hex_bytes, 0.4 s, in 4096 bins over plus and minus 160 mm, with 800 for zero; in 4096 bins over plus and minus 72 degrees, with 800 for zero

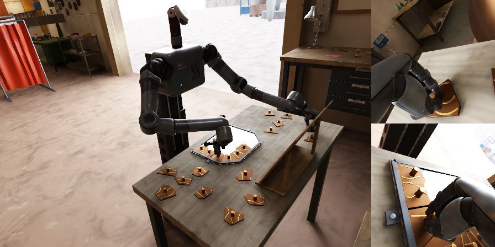R 98 767 1052, -1 100 8, -5 -8 100, 5, tips 16 35 123, 25 58 125, 6 54 124, -14 42 56. L 709 776 1275, 7 100 -2, -100 7 2, 5, tips 17 -33 123, 24 -53 125, 6 -55 124, -13 -40 64. Base. Camera 802, -5 47 88, 99 10 0

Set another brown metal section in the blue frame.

8017FF7F8800800800DC37F97A280880A85D80780085580080080080083187064980880887BFFF80A7C97E77FE8187FD8008207F17FF7FF7C8800800800
